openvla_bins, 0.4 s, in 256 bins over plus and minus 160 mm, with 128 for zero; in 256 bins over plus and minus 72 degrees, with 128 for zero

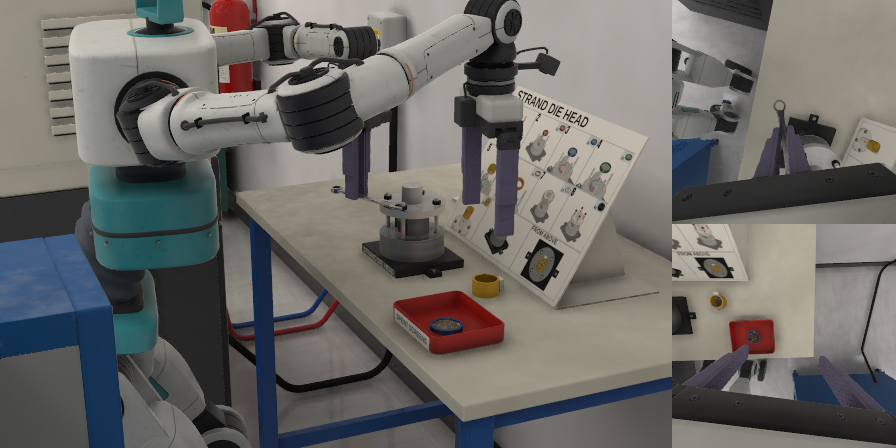R 206 -19 1527, 2 95 32, 20 32 -93, 128. L 36 -59 1982, 1 95 32, 72 -23 66, 12. Base. Camera 706, -2 -95 -32

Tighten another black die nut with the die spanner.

128 128 128 128 128 128 255 120 113 128 128 128 128 0 128 128 128
